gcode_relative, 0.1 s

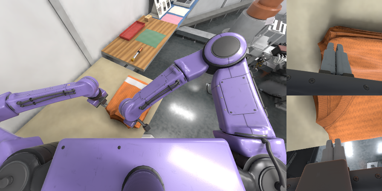R 244 50 930, 0 0 -100, 86 -51 0, 5. L 350 248 934, 0 0 -100, 86 -51 1, 6. Base. Head 0 62. Camera 114 0 1499, 47 0 -88, 0 -100 0

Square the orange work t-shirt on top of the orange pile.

T1 G91 G1 X1.0 Y-1.4 Z-2.0 A0.0 B0.0 C0.0 S7.5
T2 G91 G1 X0.5 Y-1.0 Z-2.5 A0.0 B0.0 C0.0 S7.9
